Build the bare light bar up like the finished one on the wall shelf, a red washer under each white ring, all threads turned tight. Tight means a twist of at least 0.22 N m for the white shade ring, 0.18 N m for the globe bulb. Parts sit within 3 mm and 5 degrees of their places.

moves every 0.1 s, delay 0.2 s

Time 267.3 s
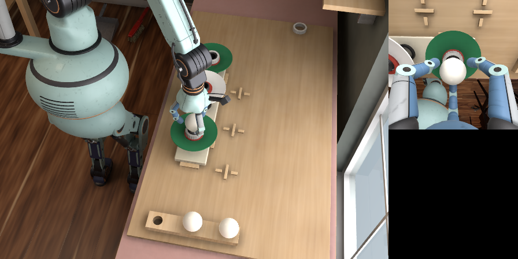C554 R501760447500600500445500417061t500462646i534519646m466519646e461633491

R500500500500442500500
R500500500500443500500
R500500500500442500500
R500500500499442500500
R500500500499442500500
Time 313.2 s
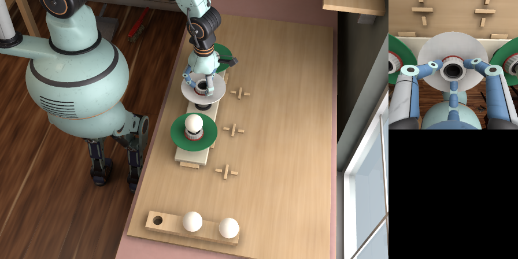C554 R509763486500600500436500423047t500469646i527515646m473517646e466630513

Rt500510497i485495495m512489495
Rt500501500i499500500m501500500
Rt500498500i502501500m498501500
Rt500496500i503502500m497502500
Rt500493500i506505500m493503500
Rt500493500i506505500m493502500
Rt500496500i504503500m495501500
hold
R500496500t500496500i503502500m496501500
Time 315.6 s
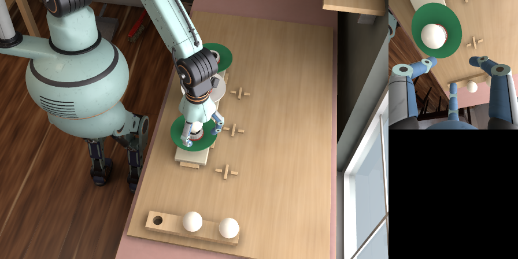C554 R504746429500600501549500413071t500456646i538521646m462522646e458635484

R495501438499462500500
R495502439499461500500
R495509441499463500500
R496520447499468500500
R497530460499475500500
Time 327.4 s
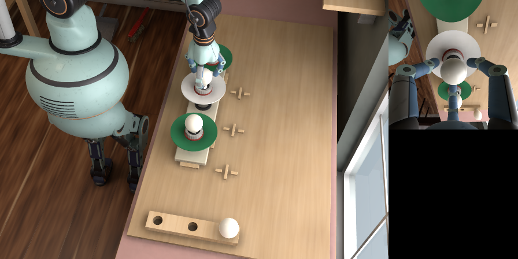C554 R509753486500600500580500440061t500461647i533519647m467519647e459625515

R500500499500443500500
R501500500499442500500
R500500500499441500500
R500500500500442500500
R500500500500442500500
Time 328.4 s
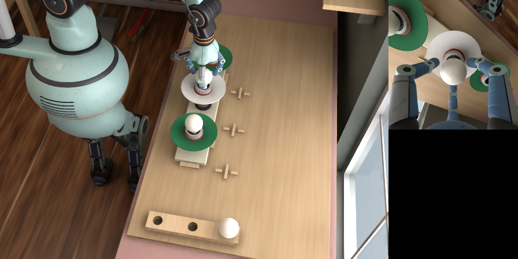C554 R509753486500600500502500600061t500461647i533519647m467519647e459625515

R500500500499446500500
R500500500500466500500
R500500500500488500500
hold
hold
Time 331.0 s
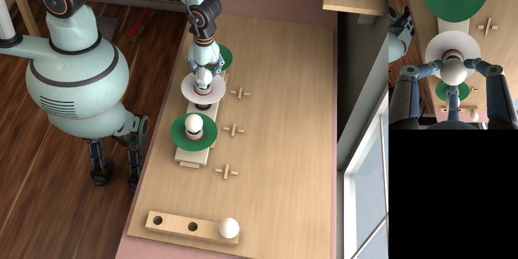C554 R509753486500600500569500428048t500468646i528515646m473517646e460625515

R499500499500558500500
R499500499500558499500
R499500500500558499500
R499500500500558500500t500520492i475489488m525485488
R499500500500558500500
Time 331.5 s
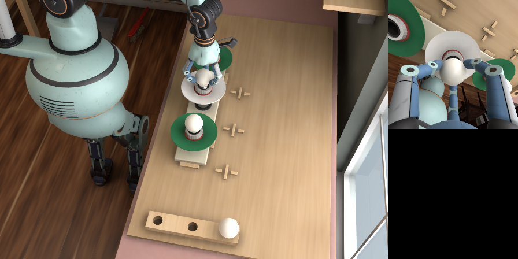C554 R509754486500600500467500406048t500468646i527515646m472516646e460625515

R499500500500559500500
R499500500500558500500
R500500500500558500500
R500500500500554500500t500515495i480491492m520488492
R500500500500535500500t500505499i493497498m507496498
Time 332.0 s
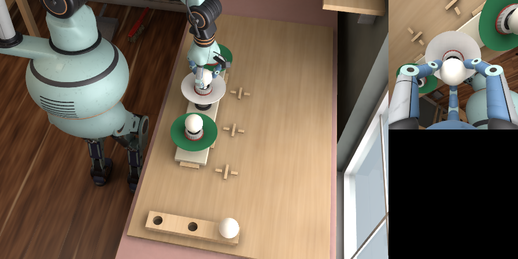C554 R509754486500600500401500487048t500468646i527515646m472517646e460625515

Rt500499500i501500500m499500500
R500500500500491500500t500497500i503501500m497501500
R500500500500475500500t500495500i504502500m496502500
R500500500500459500500
R500500500500447500500i503502500
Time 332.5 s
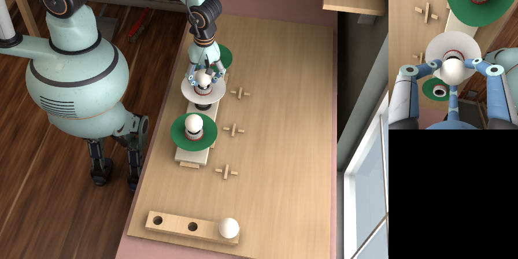C554 R509754486500600500405500532052t500466646i529516646m470518646e460625515

R500500500500442500500i502502500m499501500
R500500500500441500500t500499500m499500500
R500500500500442500500
R500500500500441500500
R500500500500441500500
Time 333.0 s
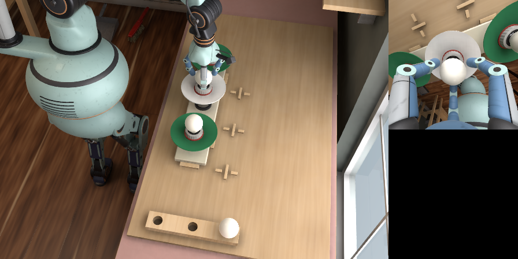C554 R509754486500600500418500442060t500462646i533519646m467520646e460625515

R500500500500441500500
R500500500500441500500t500499500
R500500500500442500500
R500500500500442500500
R500500500500442500500
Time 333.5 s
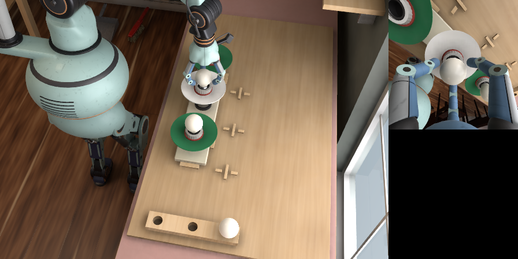C554 R509754486500600500504500400061t500462646i533519646m467519646e460625515

R500500500500441500500
R500500500500441500500
R500500500500441500500
R500500500500441500500
R500500500500442500500
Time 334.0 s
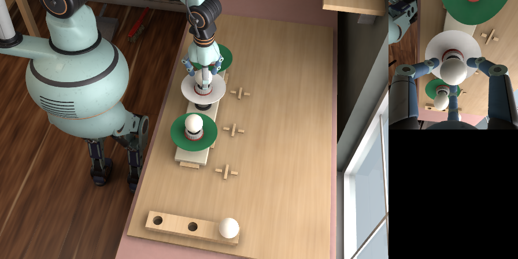C554 R509754486500600500594500467061t500461646i533519646m467519646e460625515

R500500500499442500500
R500500500499441500500
R500500500500442500500
R500500500500441500500
R500500500499442500500
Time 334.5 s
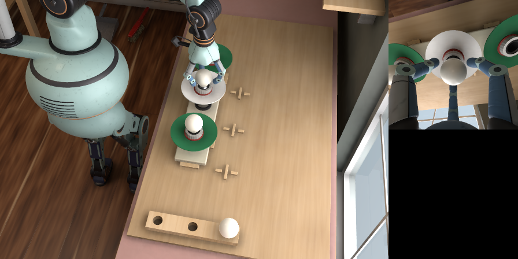C554 R509754486500600500572500569061t500461646i533519646m467519646e460625515

R500500500499442500500
R500500500500441500500
R500500500500441500500
R500500500500447500500
R500500500499466500500
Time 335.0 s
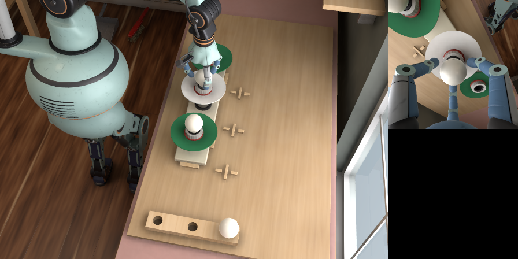C554 R509754486500600500470500595061t500461646i533519646m467519646e460625515

hold
R500500500500498500500
hold
hold
R500500500500502500500t500504500i496498500m504498500
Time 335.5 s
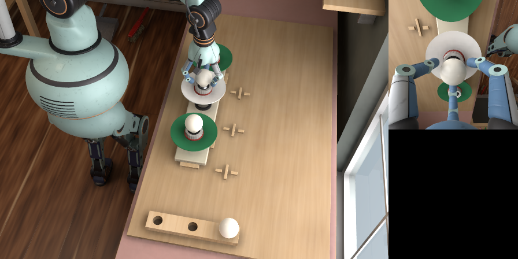C554 R509754486500600500427500568061t500461646i533519646m467519646e460625515

R500500500500504500500
R500500500500514500500t500504500i496498500m504498500
R500500500500526500500t500504500i496498500m504498500
R500500500500541500500t500504500i496498500m501499500
R500500500500552500500t500504500i499500500m499500500
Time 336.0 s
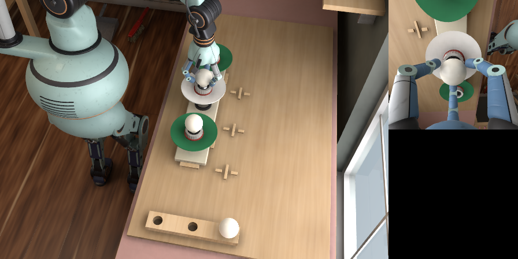C554 R509754486500600500434500575054t500465646i530517646m470518646e460625515

R500500500500557500500t500505499i492496498m508494498
R500501500501558500500t500517494i477487490m524485490
R500501500501559500500t500527488i465481480m535479480
R500500500500559500500t500525489i467482482m532481482
R500500500500558500500t500522490i470485484m529482484
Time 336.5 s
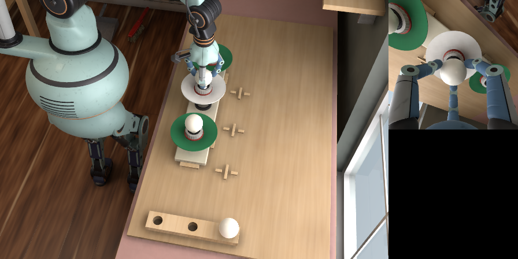C554 R509754486500600500510500600050t500468646i529516647m471517647e460625515

R500500500500558500500t500520492i472486486m527483486
R500500500500557500500i473486487m526484487
R500500500500557500500t500519493i473487487
R500500499500558500500m525484487
R500500499500558500500
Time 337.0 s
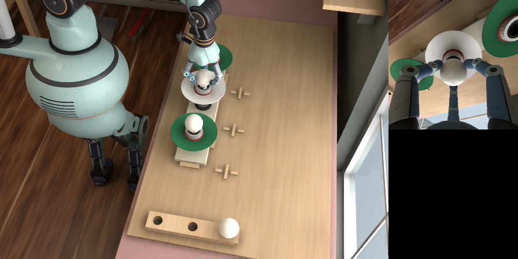C554 R509754486500600500596500526047t500469646i528515646m473517646e460625515

R500500499500558499500
R500500499500559499500t500518493i474488488m525485488
R500500499501558500500
R500500499501557500500
R500500499500558500500
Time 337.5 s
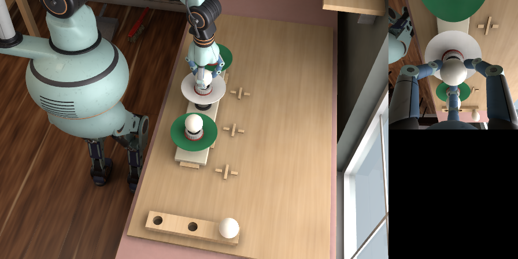C554 R509754486500600500568500426047t500469646i528515646m473517646e460625515

R500500499500558500500
R500500499500559500500
R499500499500559500500t500519493i473488488
R499500500500558500500
R499500500500558500500
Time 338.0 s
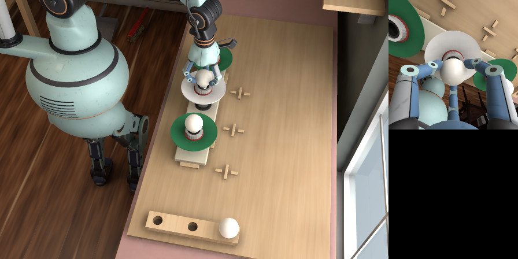C554 R509755486500600500466500406048t500468646i528515646m472516646e461626515

R499500500500558500500
R500500500500558500500
R500500500500558500500
R499500500500555500500t500515495i479491492m520489492
R499500500500535500500t500505499i493497498m507496498
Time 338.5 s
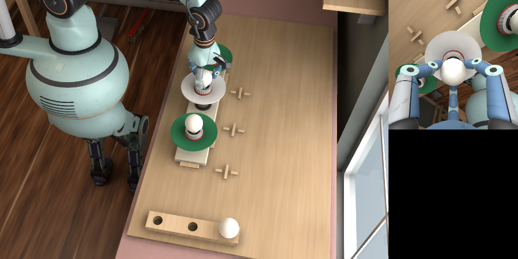C554 R509755486500600500401500486048t500468646i528515646m472516646e461626515

Rt500499500i501500500m499500500
R500500500500491500500t500497500i503502500m498501500
R500500500500475500500t500495500i504503500m496502500
R500500500500461500500i503502500
R500500500499451500500t500498500i503502500m497502500
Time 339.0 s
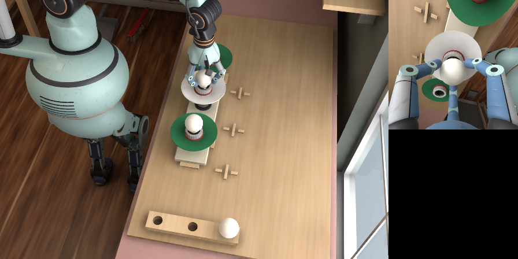C554 R509755486500600500405500532052t500466646i530516646m470517647e461626515

R500500500499446500500t500499500
R500500500500446500500t500499500
R500500500500447500500
R500500500500447500500
R500500500500447500500i500501500
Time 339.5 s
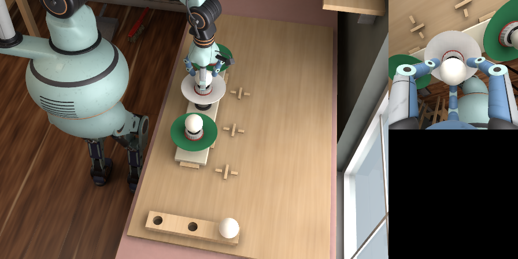C554 R509755486500600500411500455060t500462646i533519646m467519647e461626515

R500500500500447500500
R500500500500446500500
R500500500500446500500
R500500500500446500500
R500500500500447500500
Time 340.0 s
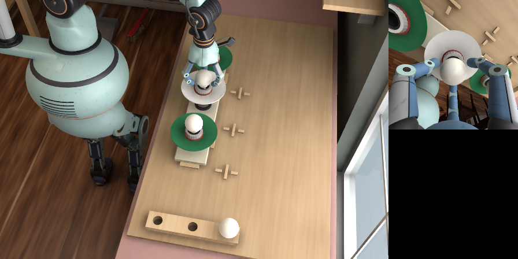C554 R509755486500600500499500400061t500462646i533520646m467519647e461626515

R500500500500446500500
R500500499499446500500
R500500499499446500500
R500500500500450501500
R500500500500469501500
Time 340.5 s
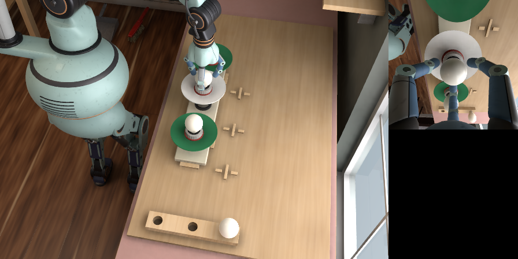C554 R509755486500600500579500438061t500462646i533520646m467519647e461626515

R500500500500489500500
hold
hold
R500500500500501500500t500504500i496497500m504498500
R500500500500504500500
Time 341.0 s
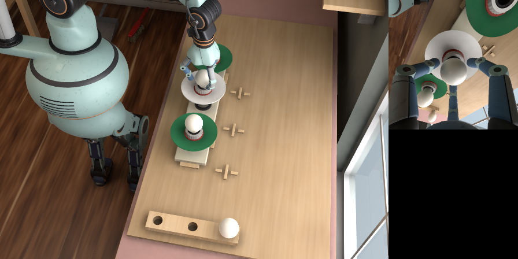C554 R509755486500600500600500492061t500462646i533520646m467519647e461626515

R500500500500514500500t500504500m504498500
R500500500500526500500t500504500i496498500m504497500
R500500500500540500500t500504500i500501500m504497500
R500500500500552500500t500501500m501499500
R500500500500557500500t500511496i484491494m515491494
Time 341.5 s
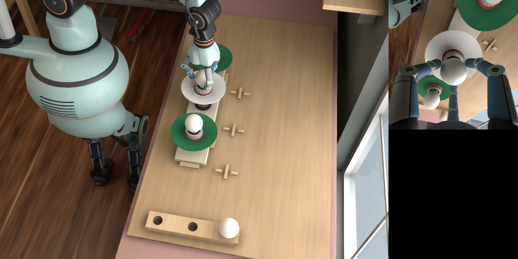C554 R509755486500600500596500471052t500466646i530517647m471517647e461626515

R501500500500555500500t500523491i469482485m528484485
R501500500500543500500t500530486i462478478m535479478
R501500500500528499500t500529487i465480479m534481479
R500499500500521499500t500528488i467481481m533482481
R500499500500520500500t500526489i468481482m532483482
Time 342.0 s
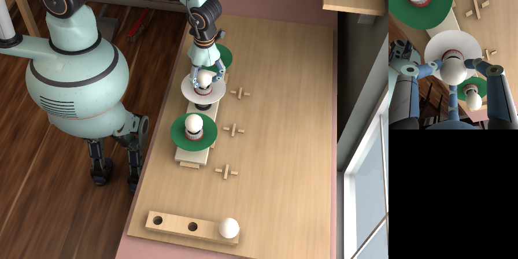C554 R509755486499600500534500406047t500468646i528516646m473515646e461626515

R501499500500520500500i468481482
R501499500500520500500t500525489i469481483m531483483
R500499500500520500500
R501499500500519500500i470481484m530484484
R501499500500519500500
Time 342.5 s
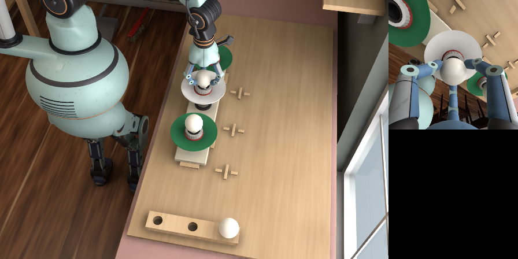C554 R509755486500600500499500400047t500468646i528516646m473515646e461626515

R501499499500520500500
R501499499500520499500
R501499499500520499500
R501499499500520500500
R501499499500520500500t500524490i468484484m527482485
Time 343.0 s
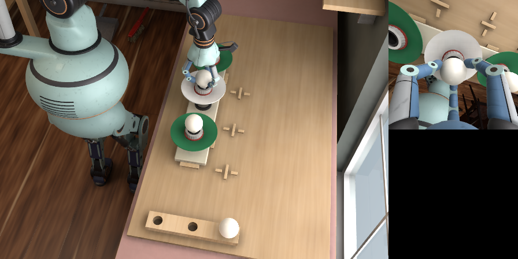C554 R509755486500600500460500409047t500468646i529515646m474516646e461626515

R502499499500515500500
R502499499500510500500
R501499499500508500500i468485484m525481485
R500500500500498500500i467486484
Ri466488484m523479486
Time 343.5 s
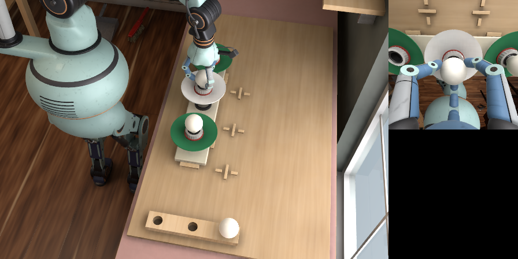C554 R509755487500600500435500424047t500468646i530514646m476517646e461626515

R501500499
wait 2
Rt500516494i477490491m517487492
Rt500504499i494498499m504497499
Rt500498500i501501500m499501500
Rt500497500i503502500m497501500
Rt500494500i505503500m493503500
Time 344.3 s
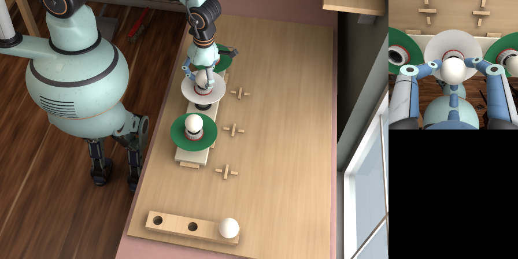C554 R509755487500600500437500422048t500468646i531515646m475517646e461626515

Rt500493500i505505500m492503500
Rt500495500i502504500
Rm496501500
R499499500m499500500
R499495500
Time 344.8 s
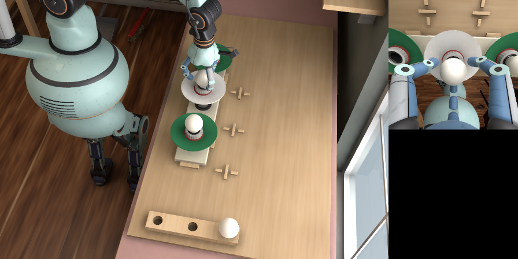C554 R509755486500600500436500423065t500459646i535520646m466521646e461626515

R500488500
R501479500
R500474500
R499474500
R500477500
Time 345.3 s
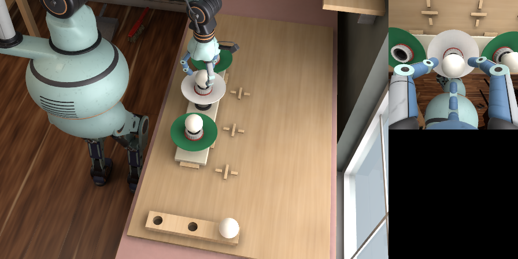C554 R509748486500600500436500423065t500459646i535520647m465521646e458623516

R500484500
R500491500
hold
hold
hold
